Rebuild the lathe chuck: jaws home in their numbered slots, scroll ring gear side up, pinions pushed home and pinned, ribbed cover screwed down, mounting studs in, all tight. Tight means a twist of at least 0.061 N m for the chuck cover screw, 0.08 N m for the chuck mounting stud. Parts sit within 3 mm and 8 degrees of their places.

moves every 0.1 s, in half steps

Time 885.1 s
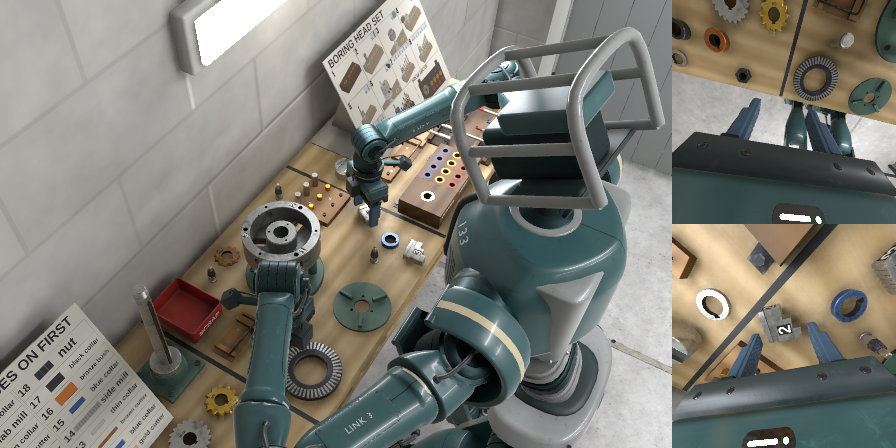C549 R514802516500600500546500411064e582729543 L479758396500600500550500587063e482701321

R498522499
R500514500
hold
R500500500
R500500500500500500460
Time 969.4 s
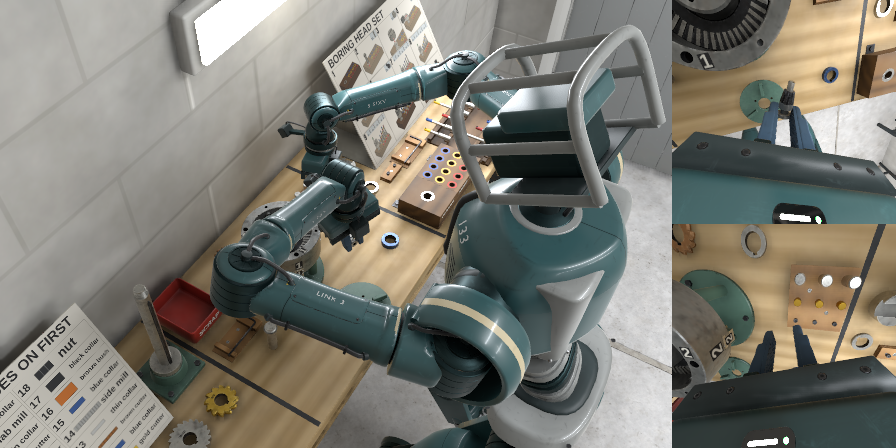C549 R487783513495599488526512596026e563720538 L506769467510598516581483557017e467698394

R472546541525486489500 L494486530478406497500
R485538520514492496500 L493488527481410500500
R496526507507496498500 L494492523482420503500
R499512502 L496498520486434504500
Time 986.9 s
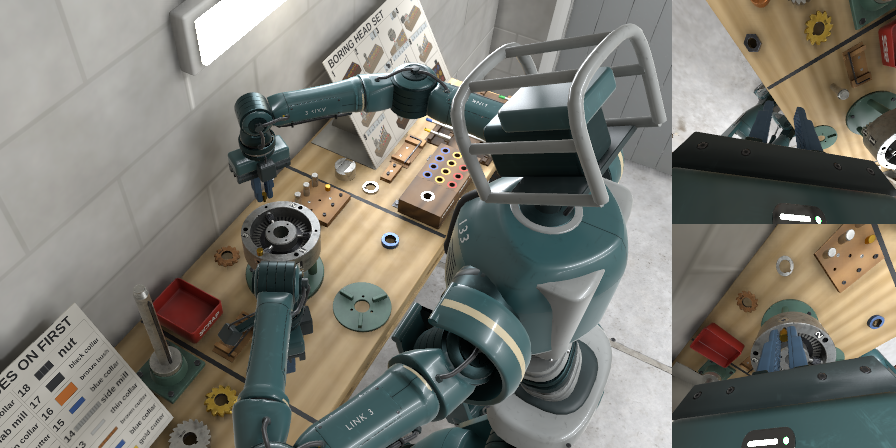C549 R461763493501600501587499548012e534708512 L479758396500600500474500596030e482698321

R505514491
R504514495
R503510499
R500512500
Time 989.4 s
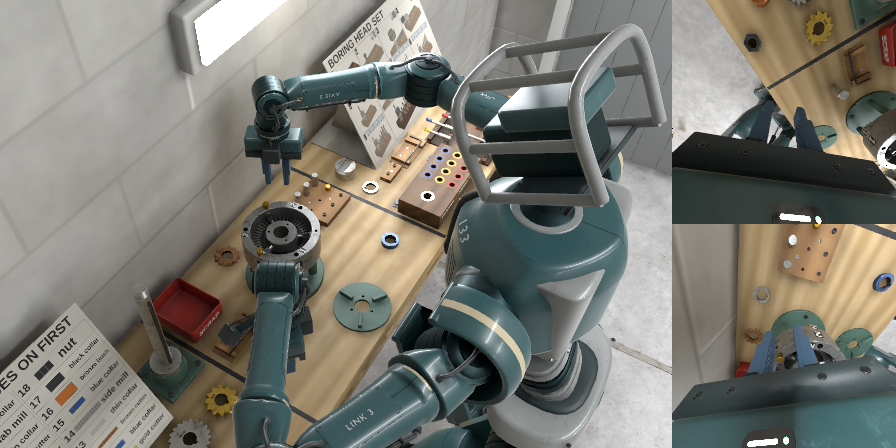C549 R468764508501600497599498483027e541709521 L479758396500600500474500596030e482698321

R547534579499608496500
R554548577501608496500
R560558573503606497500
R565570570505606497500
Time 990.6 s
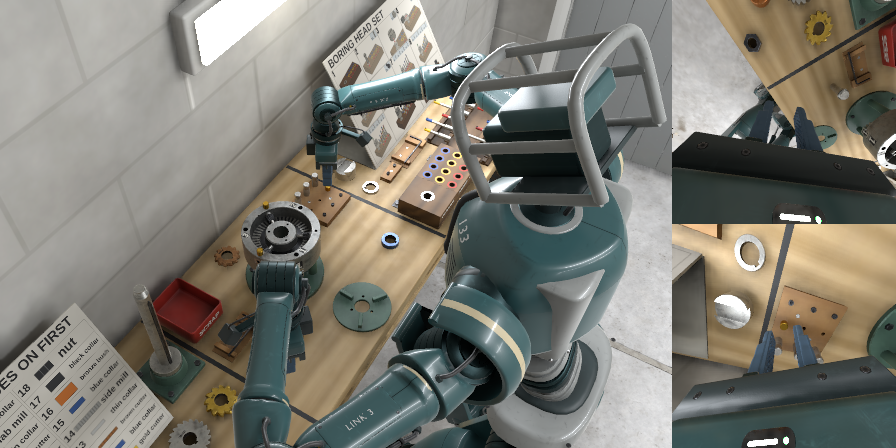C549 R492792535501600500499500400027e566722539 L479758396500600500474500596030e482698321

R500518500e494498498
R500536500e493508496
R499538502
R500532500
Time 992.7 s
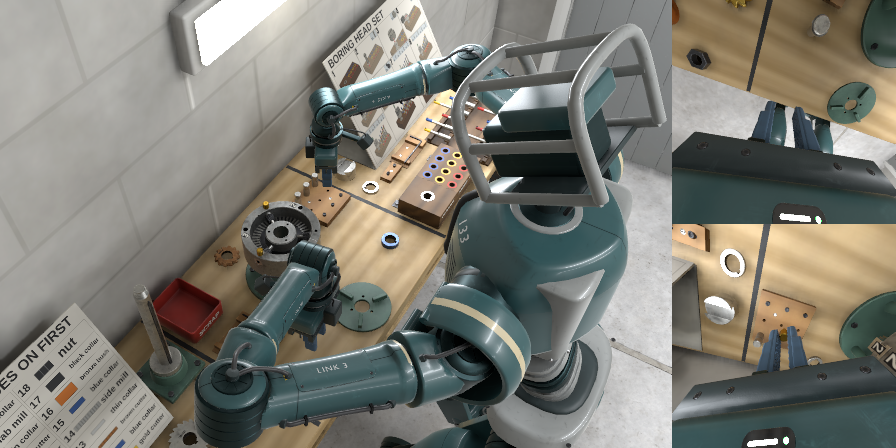C549 R492782522500600503500503400012e565716539 L491772416500600499547501588026e467694349

R503432402503498499500 L556562590503598499500e470518640
R500438399 L554560590501596498500e485528640
R497442396 L553558587501594498500e498532632
R493450394498500499500 L547552579503584499500e510534615
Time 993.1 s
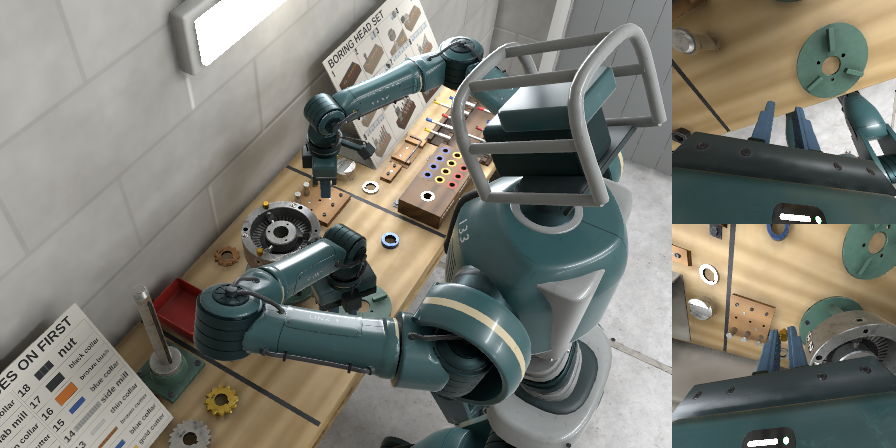C549 R492769503500600505501504400012e557710535 L502784433500600499591500541026e464700381

R490460398496502499500 L539544566502570501500e513532589
R489472408 L528530547502552501500e513522563
R489486425496502501500 L519520532503534499500e510512539
R492502449496502501500 L509510516503516499500
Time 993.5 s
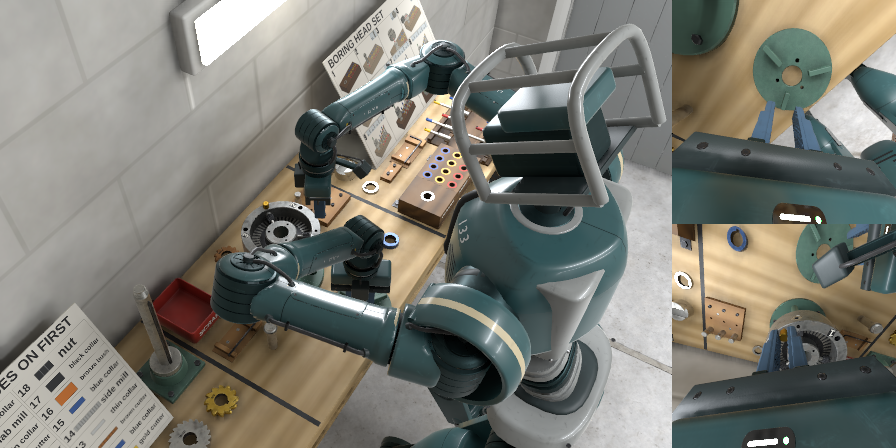C549 R490761480500600502499502400012e547707527 L510793446500600499600500492026e466704396

R496514473496502499500
R499512489 L499500502500500500500
hold
hold
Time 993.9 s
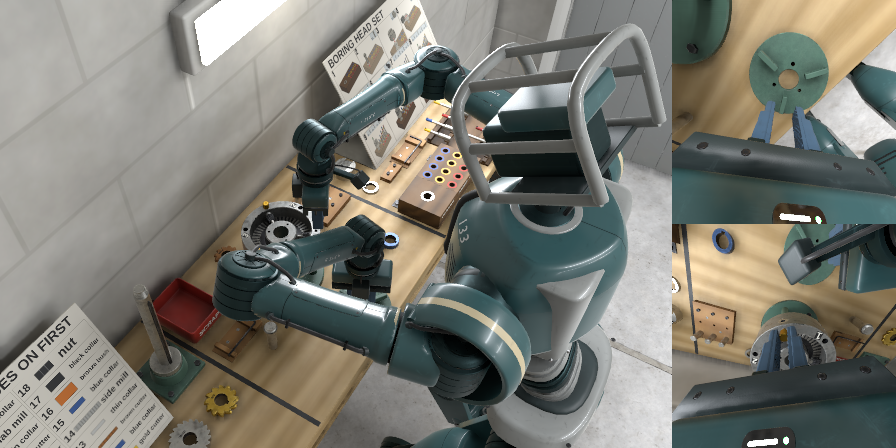C549 R489763476501600501498501400012e545708526 L511794447500600500600500490026e467705396

hold
hold
R493506502
R489512503
R491512501
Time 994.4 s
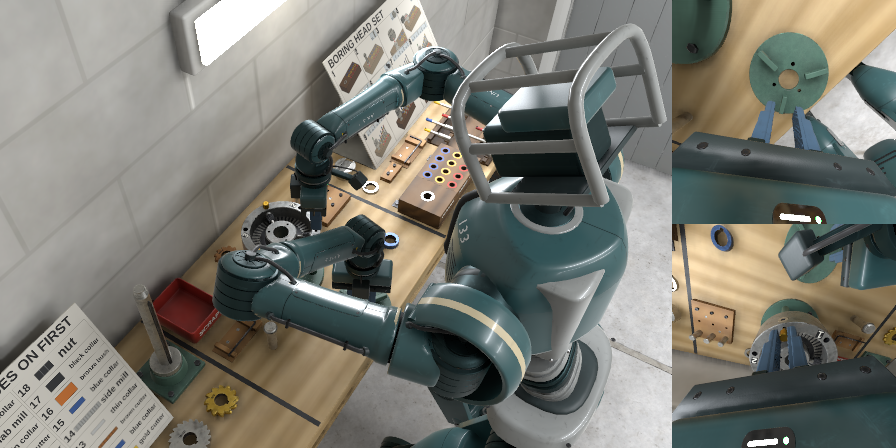C549 R488764477501600501498501400012e545709525 L511794447500600500600500490026e467705396

R498510499
R500512500
R500512500
R500510500
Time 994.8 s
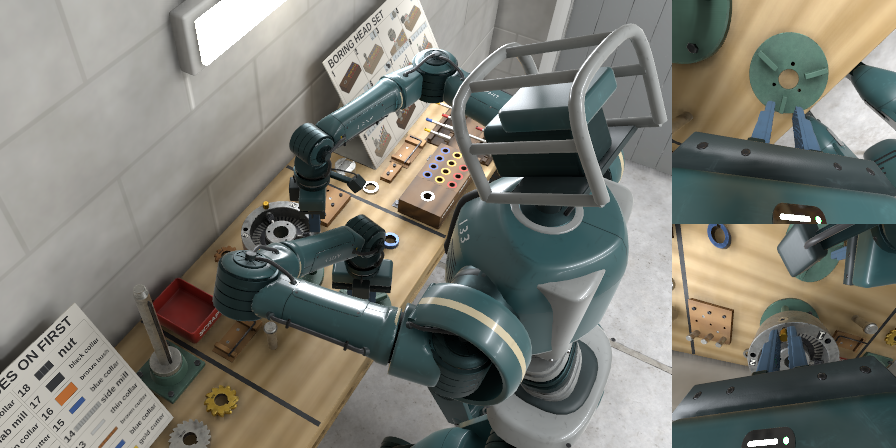C549 R488766477501600501498501400012e544710525 L511793447500600500600500491026e467705396

hold
hold
R500502500
R502496501
R502492501
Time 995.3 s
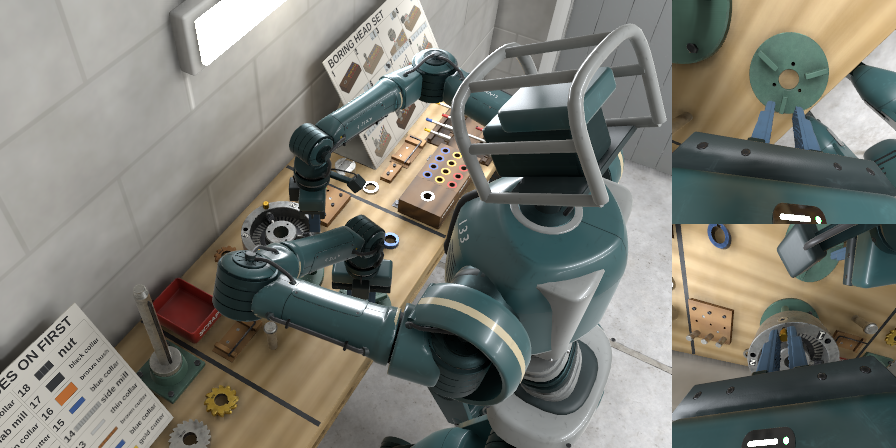C549 R488766477501600501498501400012e545710525 L511794447500600500600500491026e467705396

hold
R502500501
R502506501
R500512500
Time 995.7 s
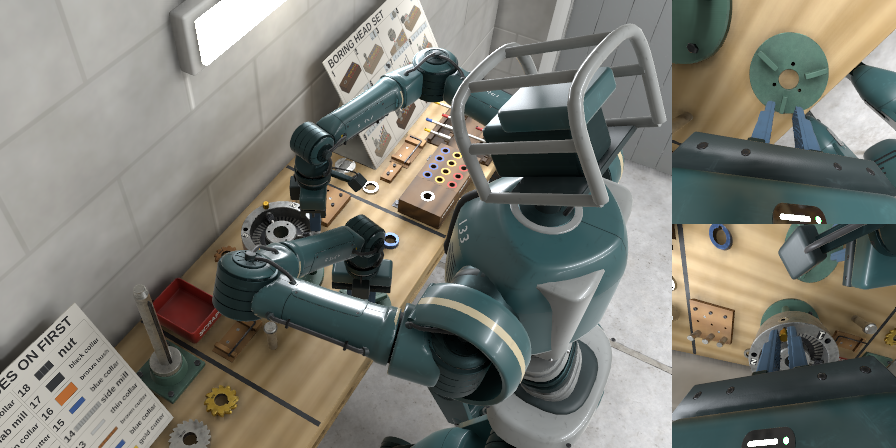C549 R488765477501600501498501400012e545710525 L511794447500600500600500491026e467705396

R500512500
R500510500
hold
R500500500
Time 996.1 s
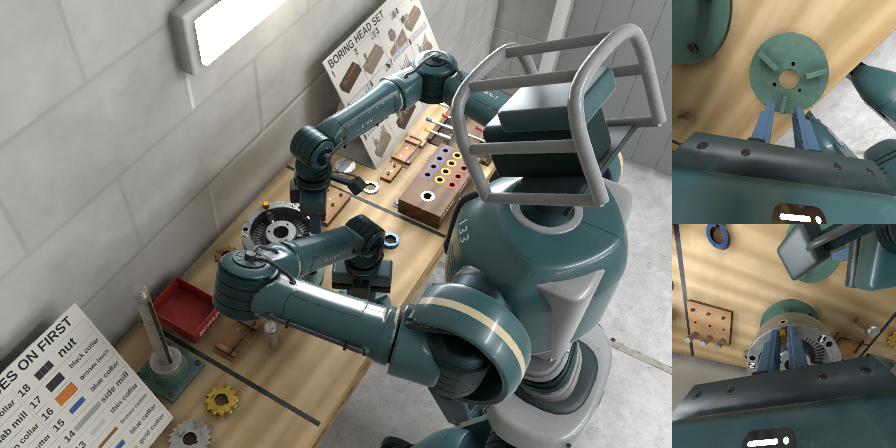C549 R488767477501600501498501400012e545711525 L511794447500600500600500491026e467705396

hold
R500500500
R500506500
R500512500
R500510500
hold
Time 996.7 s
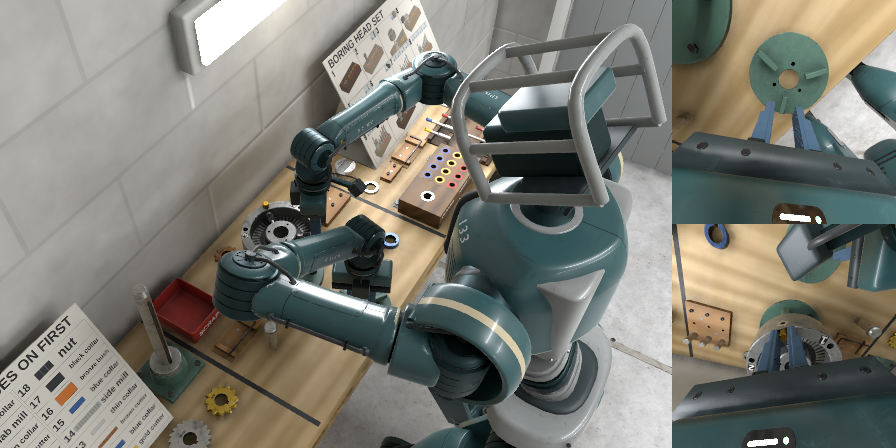C549 R488768477501600501498501400012e545711525 L511793447500600500600500491026e467705396

hold
R500504500500500500512 L499514497
L499526496
L499534497
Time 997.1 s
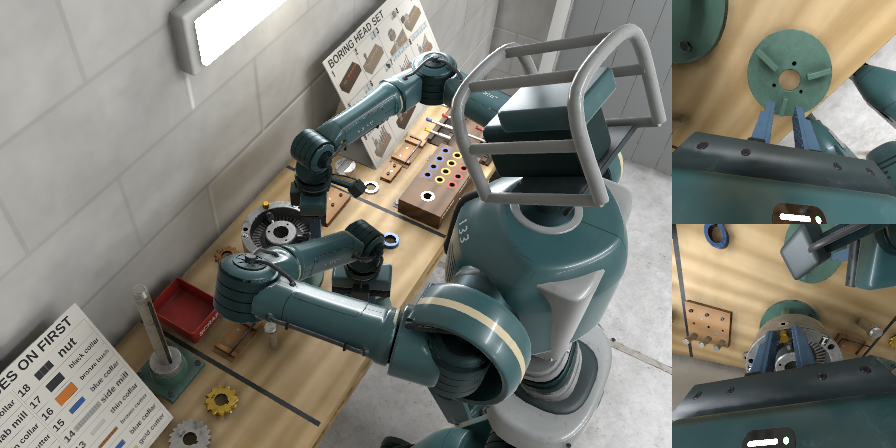C549 R488769477501600501498501400024e545711525 L511797446500600500600500491026e467707397

L501536498
L501530498
L500524500
L500514500
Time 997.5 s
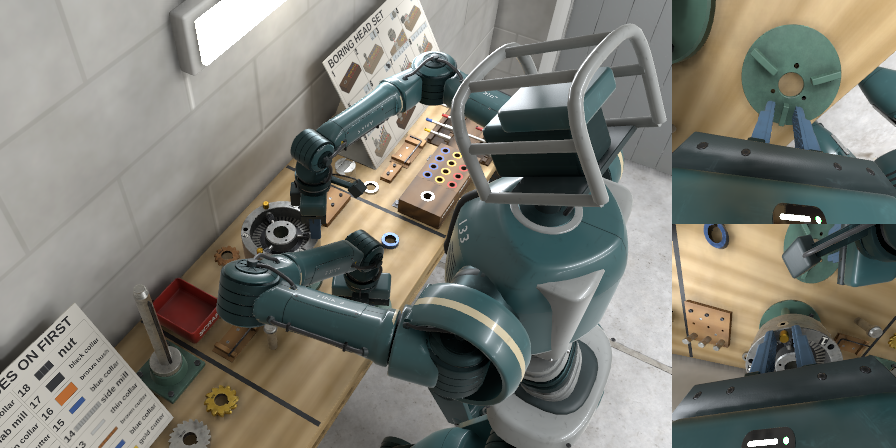C549 R488769477501600501498501400024e545711525 L511804446500600499600500491026e467711398

hold
hold
L500500500500502500474
hold
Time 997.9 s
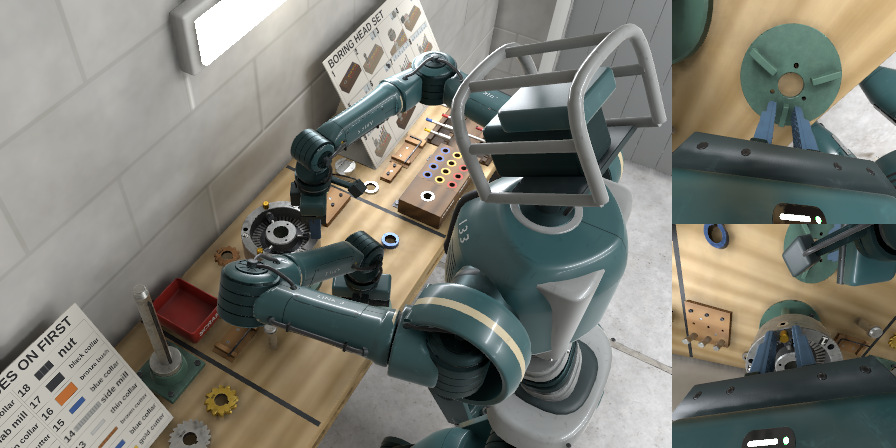C549 R488769477501600501498501400024e545712525 L511804446500600500599500490018e467712398

hold
hold
hold
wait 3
R499484502 L500480500
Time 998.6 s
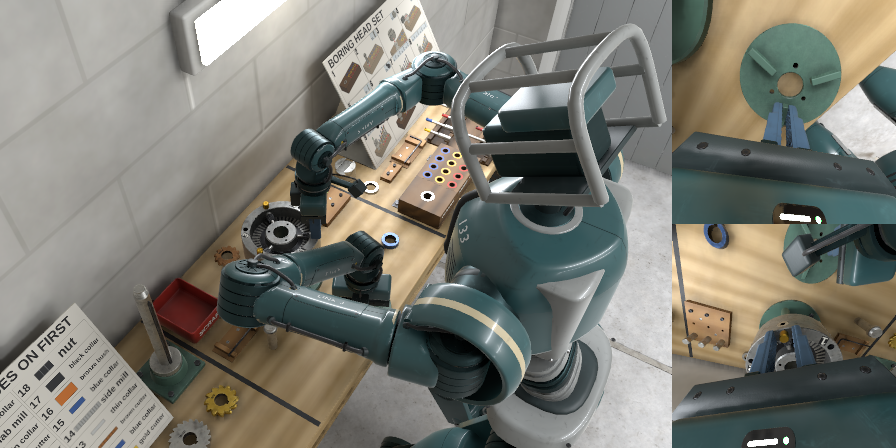C549 R488769477501600501498501400024e545711525 L511804446500600500599500490008e467712398

R501466504500500500497 L499456502502496501500
R504452518499500502500 L503428509504482501500
R507450536499502502500 L507408511504464501500e499446489
R506462546499500502500 L508390520508444503500e502436488
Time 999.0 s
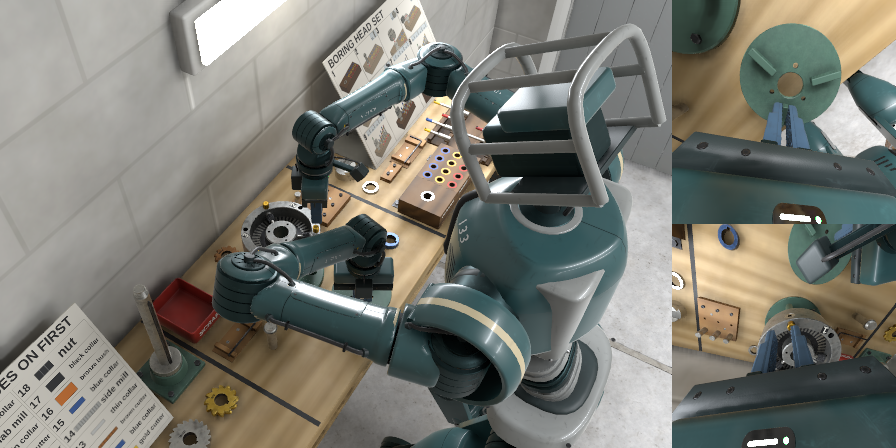C549 R489760481500600500498500400021e547707528 L511790447499600501600501504008e467703396

R506484551497496501500 L508382526509428503500e507436492
R505516561499490502500 L500384532508416501500e512436496
R504544571500482500500 L486392542509412499500
R504570575501478498500 L460416552508410496500
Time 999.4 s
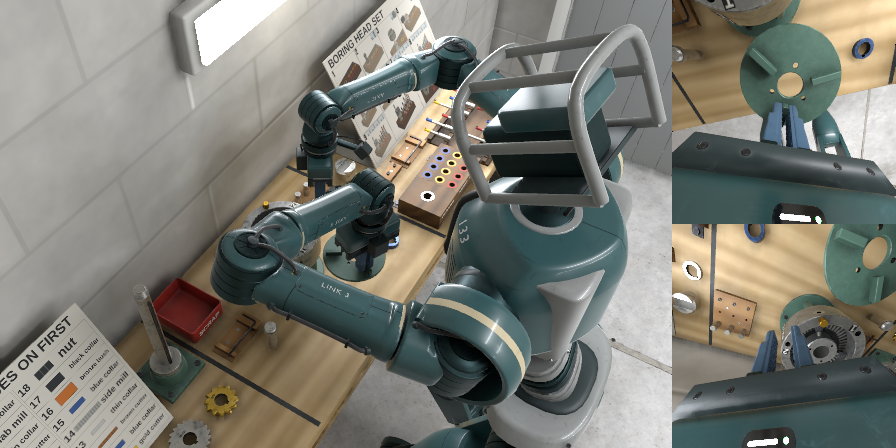C549 R490760492499600500504500400021e555709533 L511768453497600505584500554008e469690394

R501582572502476501500 L434442560504414495500
R501586568502474501500 L413468566499420496500
R502582564503474499500 L404490565497428495500
R503574556503480499500 L408502560497438497500
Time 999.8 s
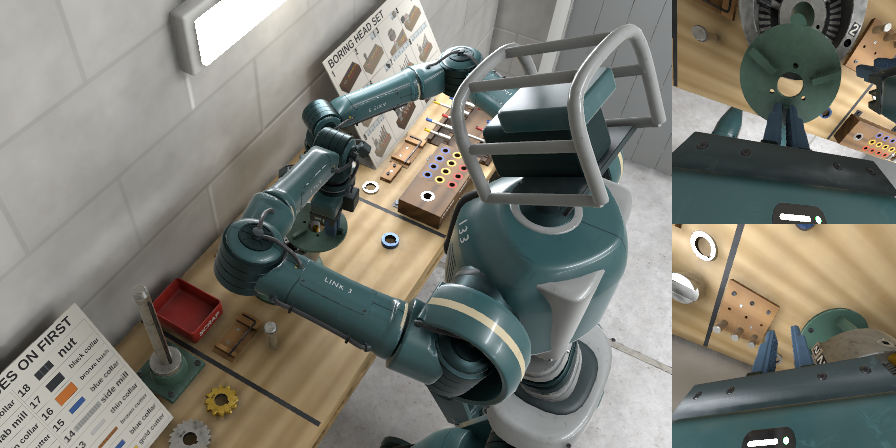C549 R491780509500600500525500403021e560717537 L493758468498600503529498596008e470689397

R501562540502484501500 L425508549496450499500
R501546523 L451514532498468499500
R501532511502496501500 L473520516499484502500
R499516502500498500500 L490514505499494502500
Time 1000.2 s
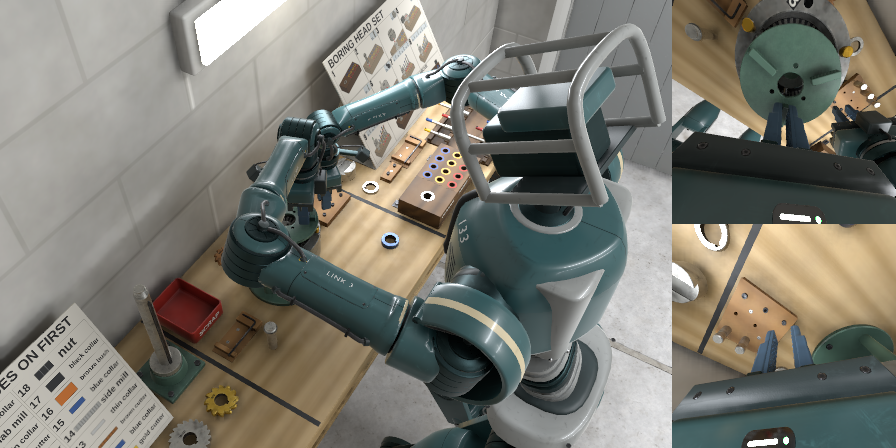C549 R491791515500600501532501405021e561722537 L482761476500600500502500600008e471693403

hold
hold
hold
L500498500501500503500
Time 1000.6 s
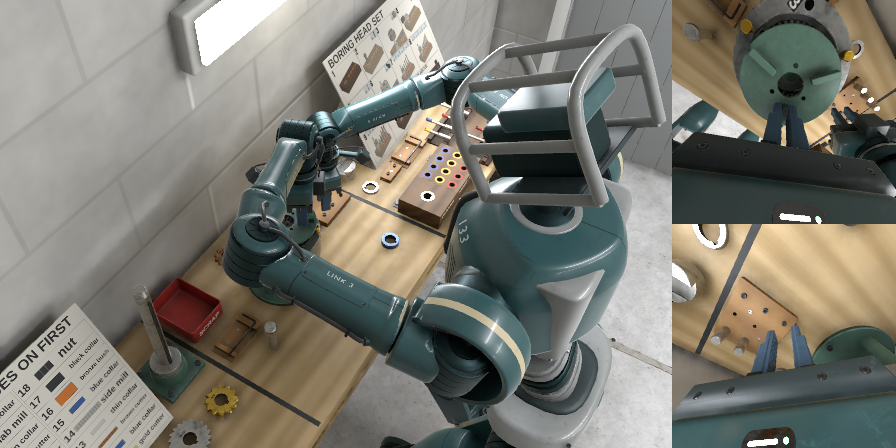C549 R491792515500600501533501405021e561722536 L481762476500600499501501600008e471693403

hold
L494500500
L482504498502502501500
L479512499503502499500
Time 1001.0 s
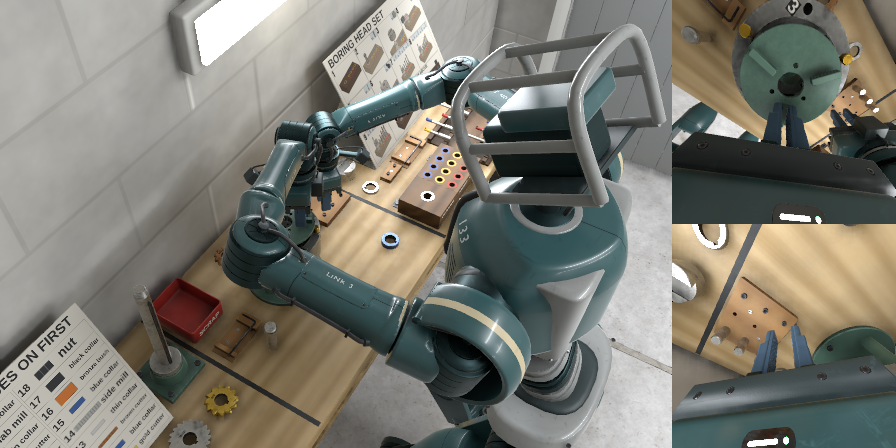C549 R491792515500600501533501405021e561722536 L479763476500600500502500600008e471694402

L487518500
L498518499
R502500501 L500514500
L500512500
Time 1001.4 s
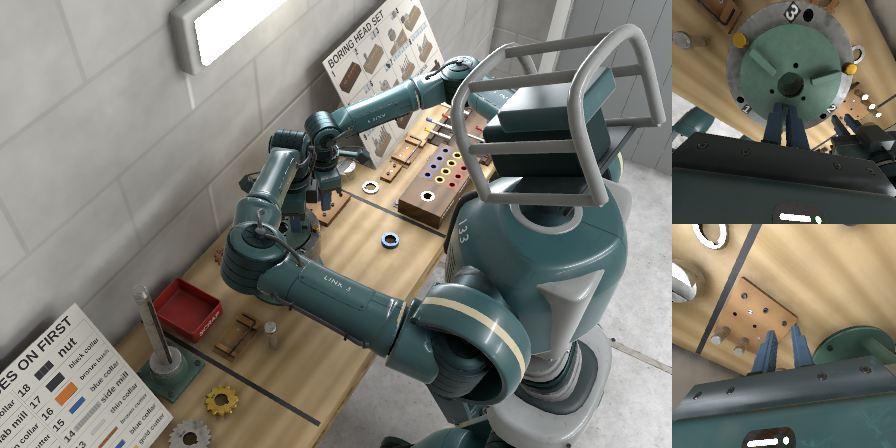C549 R491792515500600501533501405021e561722537 L478767476501600501502499600008e470697402

L500510500
L500508500
hold
hold
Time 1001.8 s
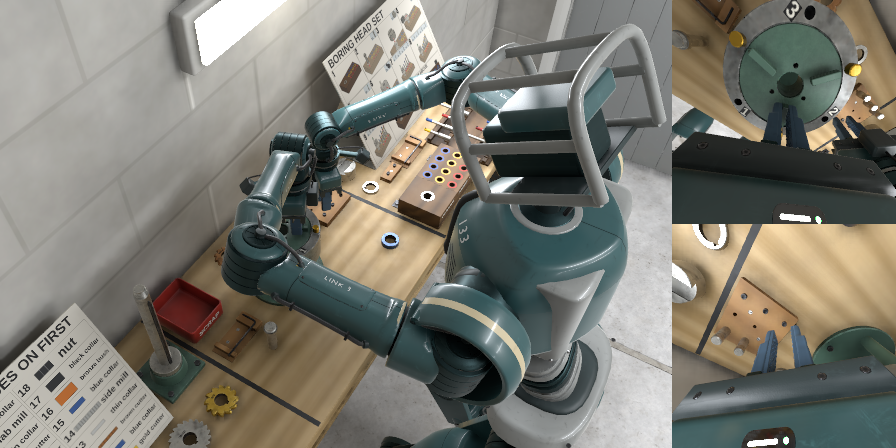C549 R491792515500600501533501405021e561722537 L478769476500600501502499600008e470697403

hold
L500498500
L500496500
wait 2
R501518498 L500498500500500500516
R499538497
R498542499
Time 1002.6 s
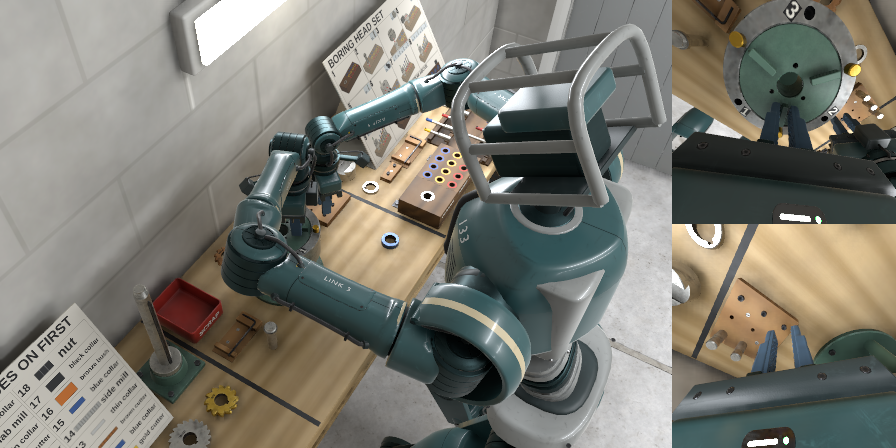C549 R491796515500600501533501405021e561724536 L478769476501600501502499600017e470697403

R498534499
R500522500
R500506500
hold
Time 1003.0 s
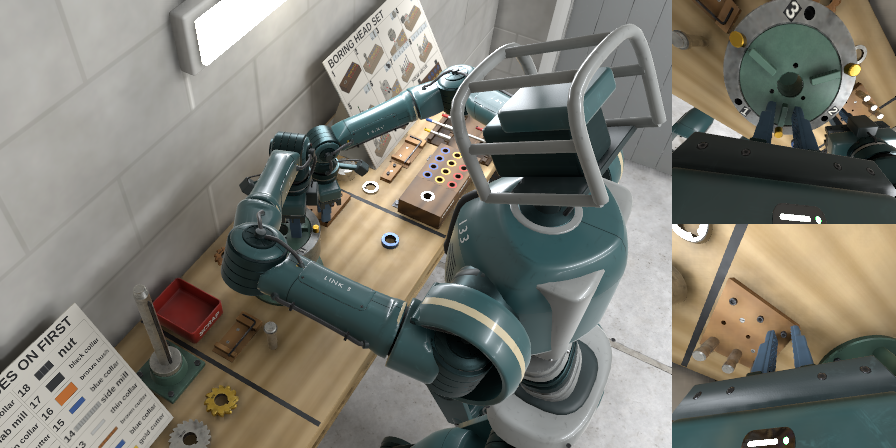C549 R491801515500600501533501406021e560726535 L478769476501600501502499600024e470697403

R502500501500500500479
R500500500
R500500500
hold
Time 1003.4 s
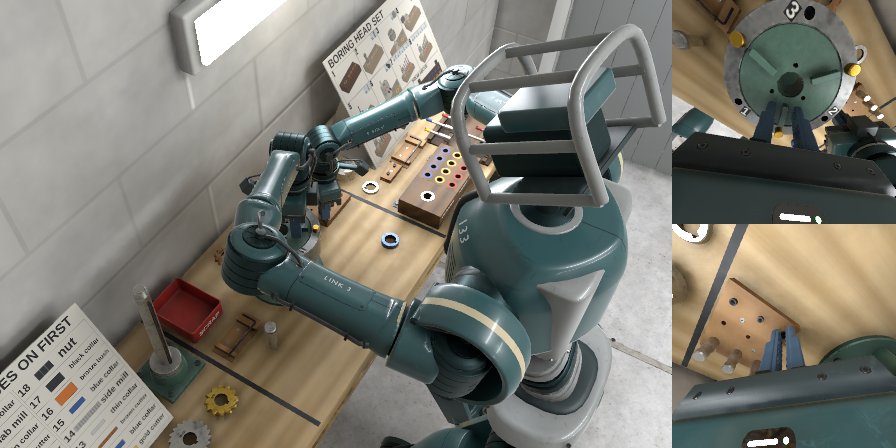C549 R491801515500600501533501406007e560726535 L478769476500600501502499600024e470697403

hold
hold
R500480500 L501484498500498500500
R498460499500496500500 L500466494500498500506
R492442491500482500500e494464504 L504458476502492501500
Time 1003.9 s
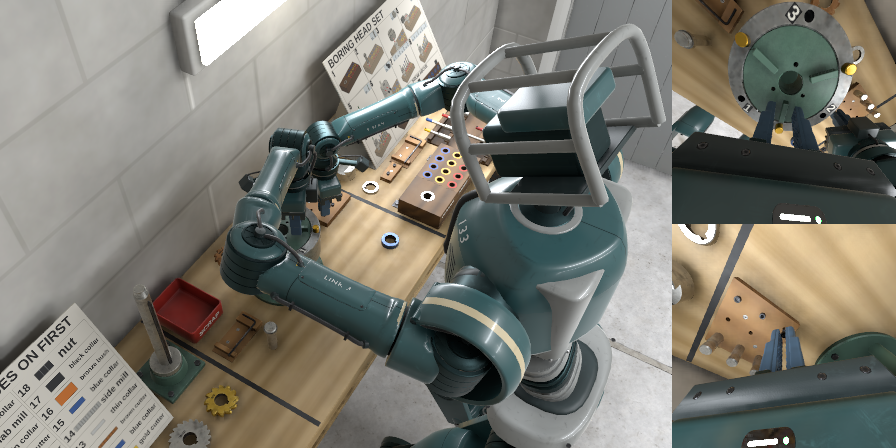C549 R490797515500600501534501406007e561724536 L478765475500600501501499600028e470695402

R487432481500464500500e487460500 L507462454506484502500e490462448
R475420466502438501500 L509462429509476505500e485458419
R468416456502416501500 L512464407509472505500e485464398
R464412450501402498500 L508472393506478502500e489474387
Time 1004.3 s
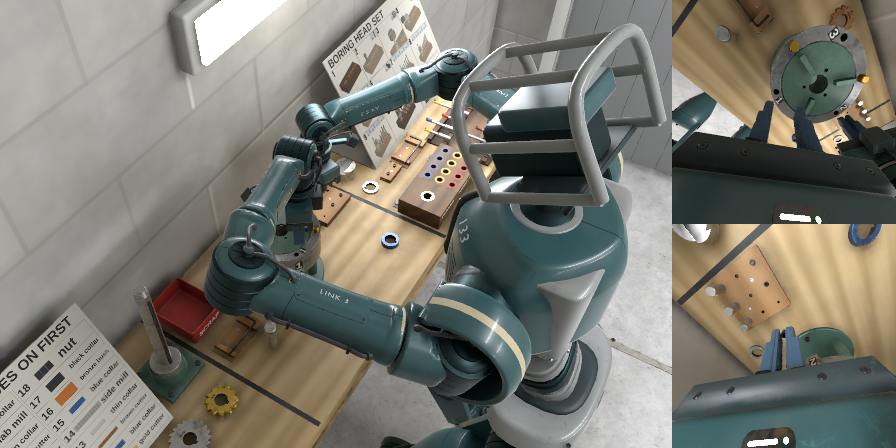C549 R485780509499600501571502430007e556715534 L480757461497600507485493599030e467687385

R462414449501398498500 L504484387503488499500e496486385
R462424449502396501500 L501494384
R464436450502396501500 L499502382496504499500
R464452450501396498500 L497506381494510500500
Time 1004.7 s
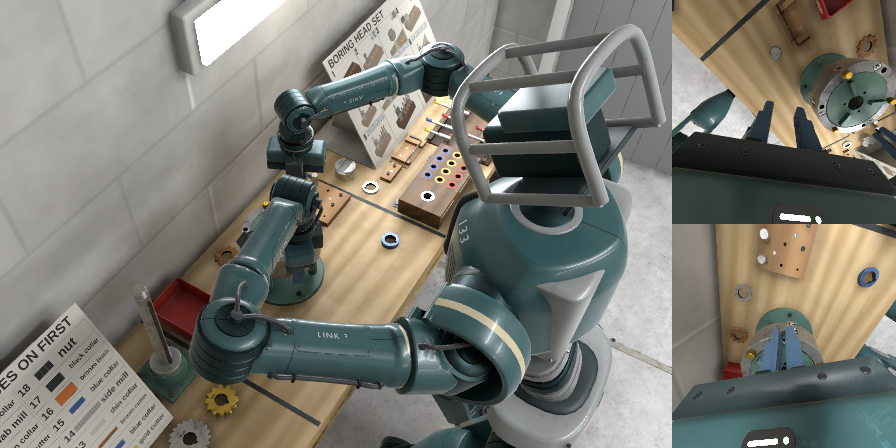C549 R477763498499600501600501501007e547708527 L480755435497600508481491598030e467686359

R465466453501398498500 L496510385492512499500
R465482453500396500500 L494514384492516497500
R467494453500396500500 L493516388491518497500
R470504452500398500500 L495514401491516497500e542530411
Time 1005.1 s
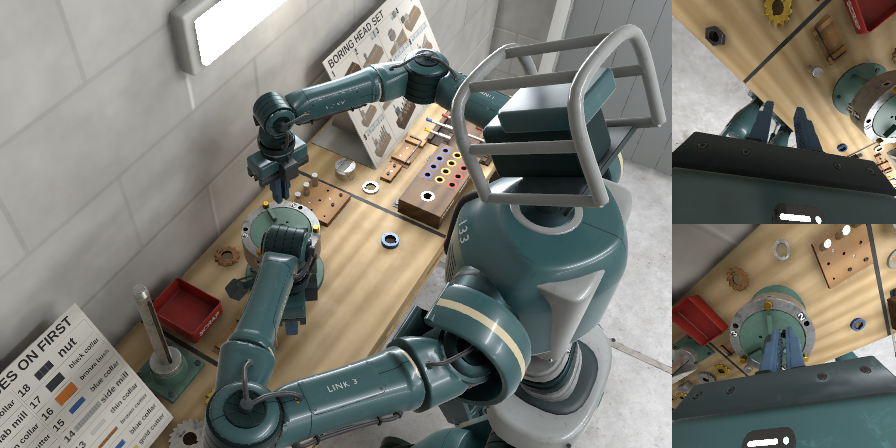C549 R470758487500600501570500571007e538706518 L479757411498600504491496600030e474694334

R471510454500402500500 L496512418492514497500e542526425
R475514462502414501500 L495508439494510498500
R478516470502430501500 L496506461496506499500
R487520481500454500500 L498502480
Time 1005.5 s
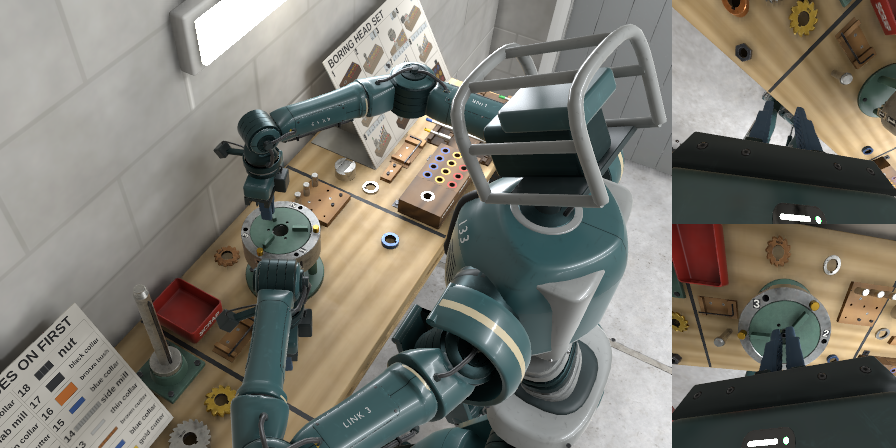C549 R464760479500600501519499598007e532707509 L479759398500600501498499600030e481699322

R493524489500476500500
R497516497500490500500 L500500500
hold
hold
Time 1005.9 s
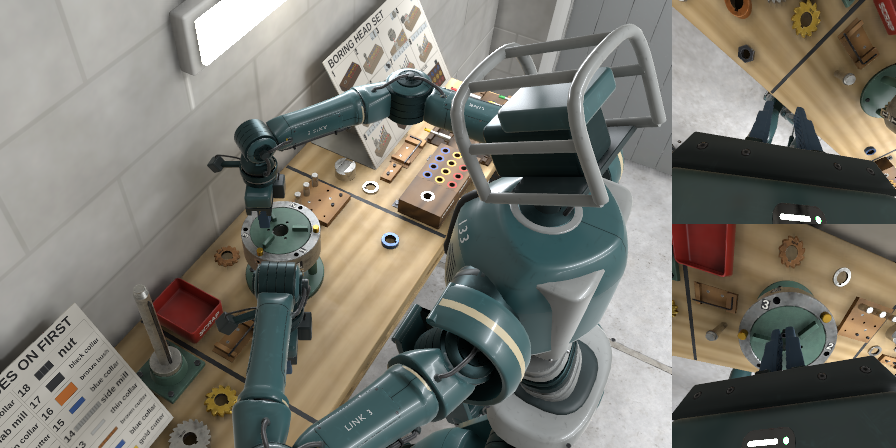C549 R463764477500600501501499600007e531709508 L479759396500600500499500600030e482699321

R506502500
R511506499
R508510501
R503510499
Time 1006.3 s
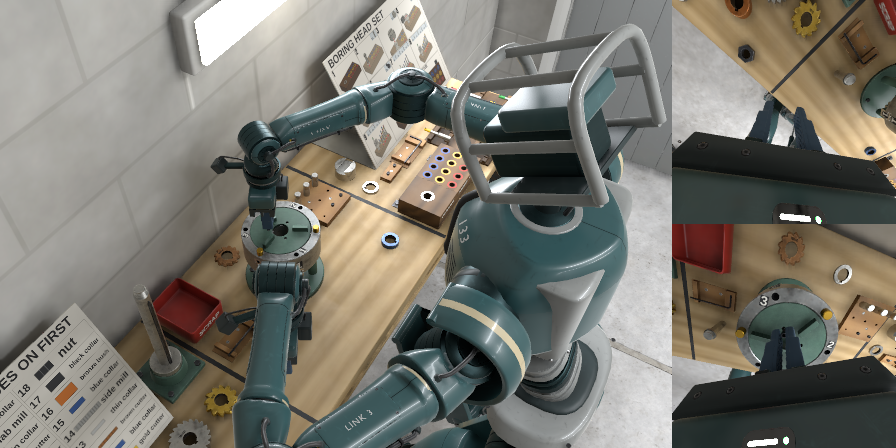C549 R464765477500600501501499600007e532709509 L479759396500600500499500600030e482699321

R500512500
R500512500
hold
hold
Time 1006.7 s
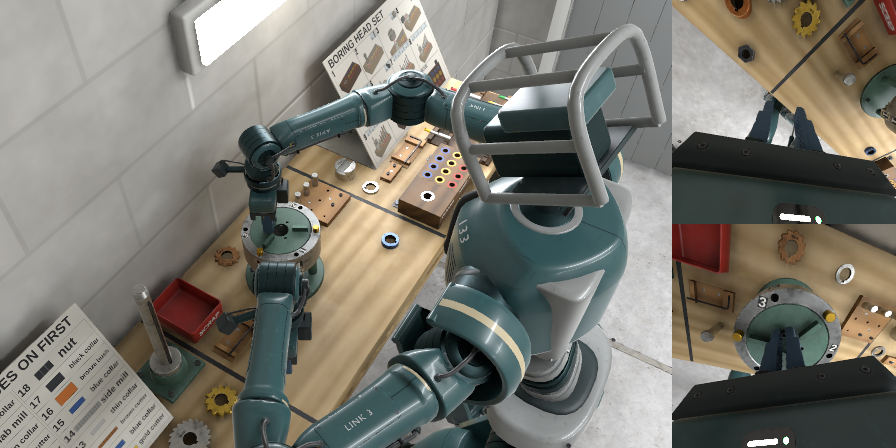C549 R464767477500600501501499600007e532711509 L479759396500600500499500600030e482699321

hold
R500504500
R500506500500508500500
R500504500500548500500
R500502500500590500500
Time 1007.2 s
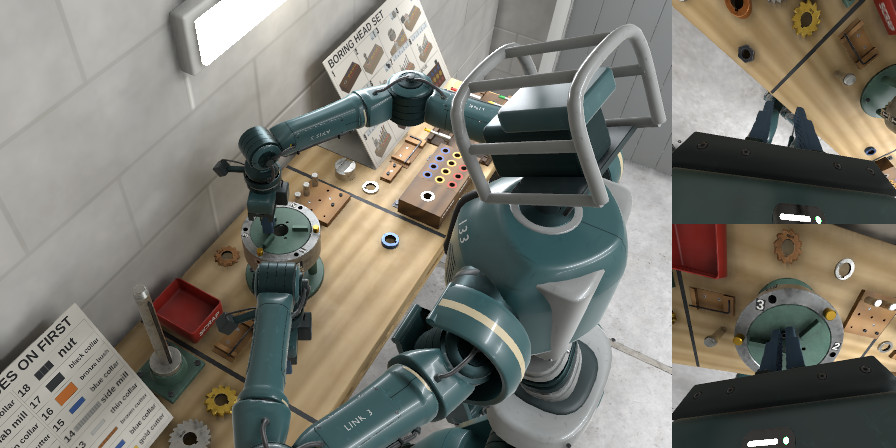C549 R464768477500600501509499600007e532711509 L479759396500600500499500600030e482699321

R500502500500608500500
R500502500500610500500
R500502500500612500500
R500502500500612500500
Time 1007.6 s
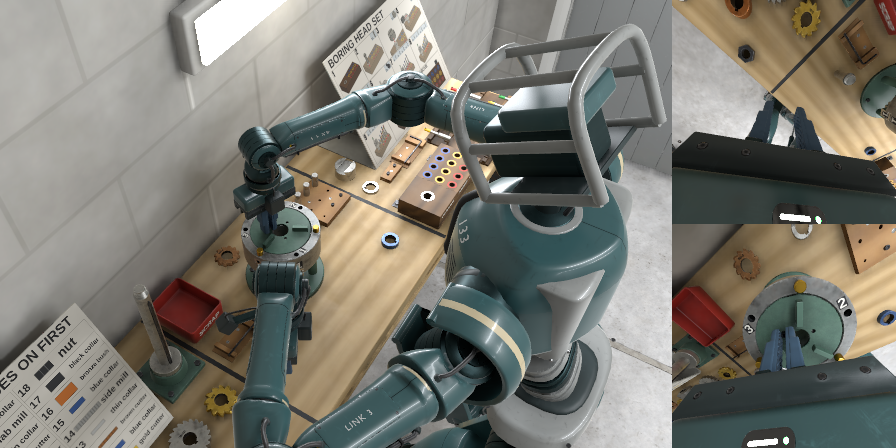C549 R464768477500600501584499554007e532711509 L479759396500600500499500600030e482699321

R500502500500612500500
R502502501499612502500
R502502501499612502500
R502502501500610500500
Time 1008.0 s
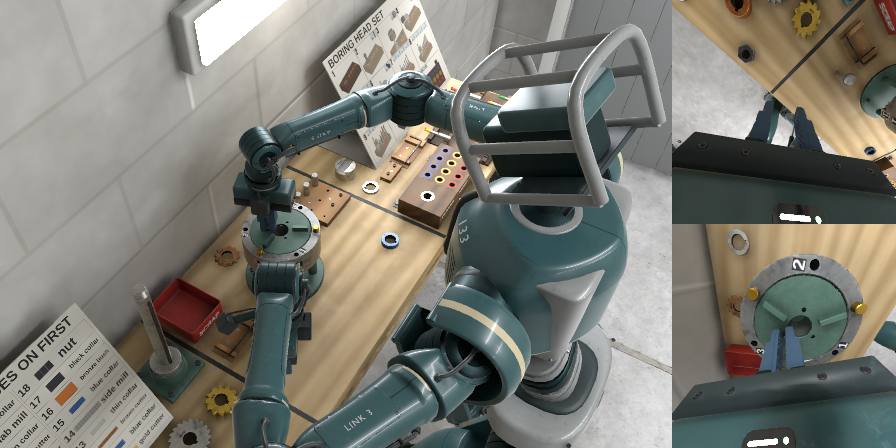C549 R464768477499600501596501472007e532711509 L479759396500600500499500600030e482699321

R502502501498610499500
R502502501498612499500
R502502501501612498500
R502502501501612498500
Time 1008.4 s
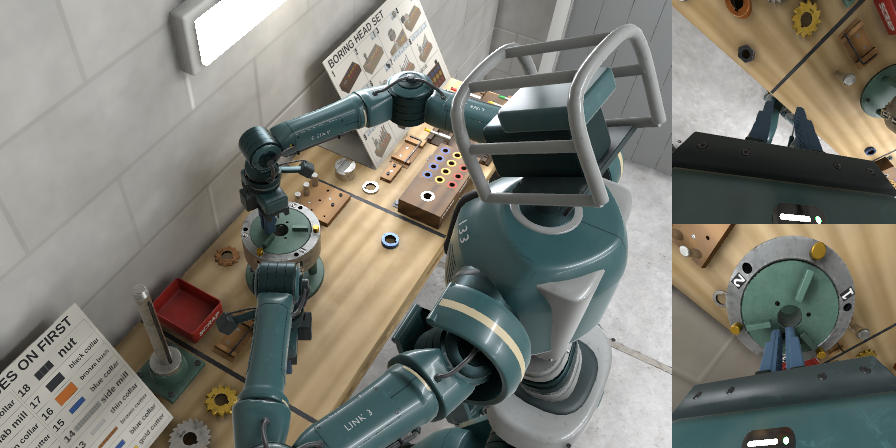C549 R464768477500600501543501410007e532711509 L479759396500600500499500600030e482699321

R502502501500614500500
R502502501500612500500
R502502501500612500500
R502502501500612500500
